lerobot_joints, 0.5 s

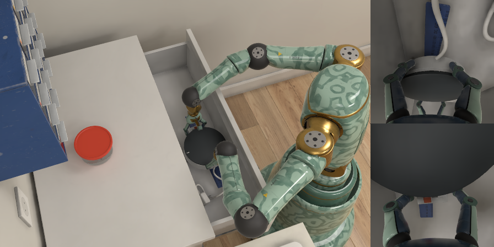R joints 102 -10 -115 50 117 -68 4, 469 116 49, -16 14 -98, 65 76 1, 37, tips 0 -25 95, 0 23 96. L joints 92 77 -101 134 -113 62 111, 348 205 59, 19 -17 -97, 64 77 -1, 49, tips 0 30 96, 0 -30 97. Torso joints 131. Camera 168 822 1357, 23 -47 -85, -90 -43 0
{"right_j1.pos": 102.3, "right_j2.pos": -9.9, "right_j3.pos": -115.0, "right_j4.pos": 50.2, "right_j5.pos": 117.3, "right_j6.pos": -68.0, "right_j7.pos": 3.9, "right_grip.pos": 45, "right_thumb_x.pos": 0.0, "right_thumb_y.pos": -25.4, "right_thumb_z.pos": 95.1, "right_index_x.pos": 0.0, "right_index_y.pos": 22.6, "right_index_z.pos": 96.1, "left_j1.pos": 92.5, "left_j2.pos": 77.0, "left_j3.pos": -100.9, "left_j4.pos": 133.8, "left_j5.pos": -113.3, "left_j6.pos": 62.0, "left_j7.pos": 111.5, "left_grip.pos": 58, "left_thumb_x.pos": 0.0, "left_thumb_y.pos": 29.9, "left_thumb_z.pos": 96.4, "left_index_x.pos": 0.0, "left_index_y.pos": -29.7, "left_index_z.pos": 96.8, "t1.pos": 131.4}

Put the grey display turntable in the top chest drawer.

{"right_j1.pos": 96.9, "right_j2.pos": -12.4, "right_j3.pos": -115.5, "right_j4.pos": 44.7, "right_j5.pos": 115.4, "right_j6.pos": -66.5, "right_j7.pos": 1.6, "right_grip.pos": 27, "right_thumb_x.pos": 0.0, "right_thumb_y.pos": 11.3, "right_thumb_z.pos": 76.2, "right_index_x.pos": 0.0, "right_index_y.pos": -23.2, "right_index_z.pos": 58.5, "left_j1.pos": 87.5, "left_j2.pos": 73.8, "left_j3.pos": -102.7, "left_j4.pos": 130.1, "left_j5.pos": -119.3, "left_j6.pos": 57.1, "left_j7.pos": 112.4, "left_grip.pos": 40, "left_thumb_x.pos": 0.0, "left_thumb_y.pos": 23.1, "left_thumb_z.pos": 96.3, "left_index_x.pos": 0.0, "left_index_y.pos": -29.9, "left_index_z.pos": 96.8, "t1.pos": 131.5}
